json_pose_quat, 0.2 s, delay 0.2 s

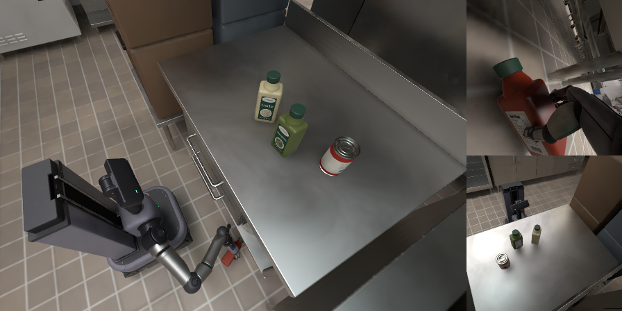R 402 -370 59, -24 -12 -96, 45 -89 0, 52, tips 15 8 105, 17 72 105, 3 72 105, -11 72 102. Camera 296 -507 1495, 27 45 -85, 87 -49 2
{"arm": {"position": [0.402, -0.370, 0.059], "rotation": [0.031, 0.963, 0.231, -0.135], "gripper": 0.052, "thumb": [0.015, 0.008, 0.105], "index": [0.017, 0.072, 0.105], "middle": [0.003, 0.072, 0.105], "ring": [-0.011, 0.072, 0.102]}}

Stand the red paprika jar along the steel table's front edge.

{"arm": {"position": [0.394, -0.375, 0.084], "rotation": [0.033, 0.963, 0.231, -0.134], "gripper": 0.037, "thumb": [0.014, 0.041, 0.097], "index": [0.017, 0.052, 0.103], "middle": [0.004, 0.062, 0.104], "ring": [-0.010, 0.065, 0.102]}}
